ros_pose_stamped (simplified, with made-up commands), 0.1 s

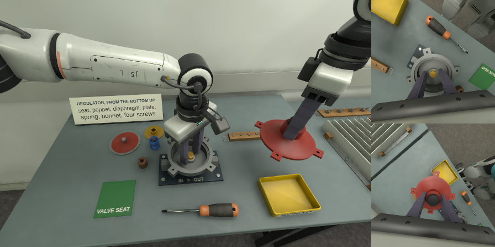R 421 -264 197, 0 0 -100, -76 65 0, 47. L 421 -14 78, 0 0 -100, -71 71 0, 41. Base. Head 0 46. Camera 151 0 489, 70 0 -72, 0 -100 0
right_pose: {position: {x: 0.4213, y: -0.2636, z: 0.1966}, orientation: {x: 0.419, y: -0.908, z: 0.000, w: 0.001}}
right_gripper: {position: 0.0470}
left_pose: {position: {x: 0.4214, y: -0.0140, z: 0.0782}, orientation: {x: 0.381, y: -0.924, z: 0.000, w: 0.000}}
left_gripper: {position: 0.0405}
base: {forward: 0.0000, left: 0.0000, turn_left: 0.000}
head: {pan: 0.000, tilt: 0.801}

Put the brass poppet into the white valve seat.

right_pose: {position: {x: 0.4211, y: -0.2635, z: 0.1975}, orientation: {x: 0.419, y: -0.908, z: 0.000, w: 0.001}}
right_gripper: {position: 0.0370}
left_pose: {position: {x: 0.4214, y: -0.0141, z: 0.0783}, orientation: {x: 0.381, y: -0.924, z: 0.001, w: 0.000}}
left_gripper: {position: 0.0407}
head: {pan: -0.003, tilt: 0.800}
